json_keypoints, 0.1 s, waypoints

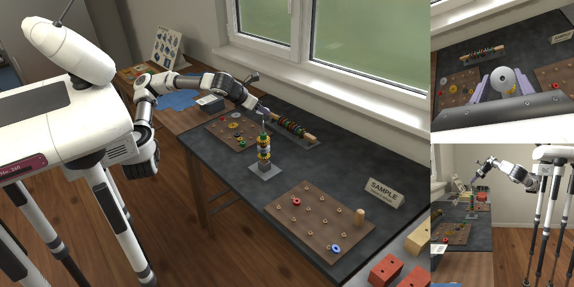R 734 5 310, 71 1 -71, 1 -100 -1, 52. Base. Camera 167 -838 902, 31 75 -58, 88 -47 -13
{"arm": {"points": [649.2, 3.7, 395.4, 733.3, 41.3, 310.5, 734.3, -30.4, 310.1]}, "base": [0.0, 0.0, 0.000]}

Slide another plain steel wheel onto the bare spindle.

{"arm": {"points": [649.2, 3.9, 371.3, 733.4, 39.7, 286.5, 734.4, -28.5, 286.1]}, "base": [0.1, 0.4, 0.000]}
